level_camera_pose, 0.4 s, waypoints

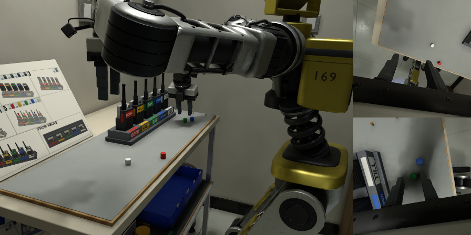R 46 320 1183, 12 94 32, 93 0 -36, 34. L -148 141 668, 0 100 0, 20 0 98, 54. Base. Camera 1180, 1 28 96, 100 -4 0
R512580546512594532593500464034 L463535417500600500520500598054 B500500500

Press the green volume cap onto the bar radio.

R511580546512594532594500465034
